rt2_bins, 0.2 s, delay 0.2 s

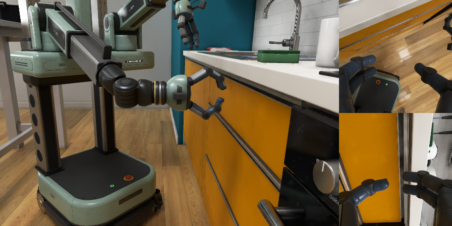R 790 -93 786, 71 71 -1, 0 0 100, 20, tips 0 -19 129, 12 18 131, -12 18 131. L 540 83 909, 32 -6 -95, 29 -94 15, 65, tips 0 42 142, 12 -41 143, -12 -41 143. Camera 1109 -650 902, -65 72 -26, 74 67 1

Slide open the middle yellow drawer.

0 128 128 109 128 128 128 215 128 128 128 128 128 128 128 128 128 128 128 109 128 128 128 122 128 128 128 128 128 128 128 128 128
